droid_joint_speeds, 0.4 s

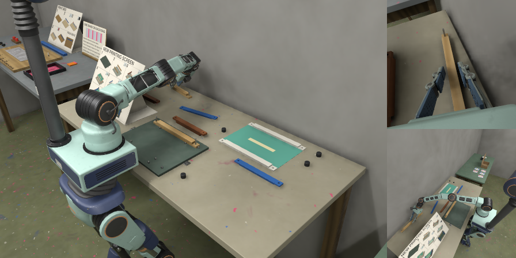R joints -11 88 49 27 -9 50 -74, 720 445 34, 13 69 -72, 99 -11 7, 37. Torso joints 390. Base. Camera -432 -1036 879, 56 65 -52, 74 -67 -4

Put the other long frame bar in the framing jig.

[-0.02, 0.04, 0.00, -0.06, 0.00, 0.01, -0.02, 0.73, 0.000, 0.000, 0.000, 0.000]
